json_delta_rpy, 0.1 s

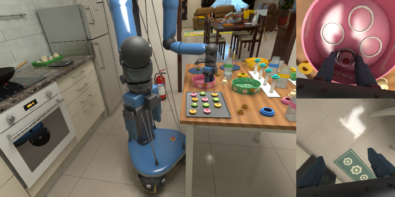R 491 -525 201, 0 0 -100, 0 100 0, 94. L 349 213 22, -1 0 -100, 6 100 0, 43. Base. Camera 800 -799 519, -63 61 -48, 73 68 -10

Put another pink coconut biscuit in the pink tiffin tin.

{"left": {"position": {"x": 0.1, "y": 0.0, "z": 4.3}, "grip": 0.53}}
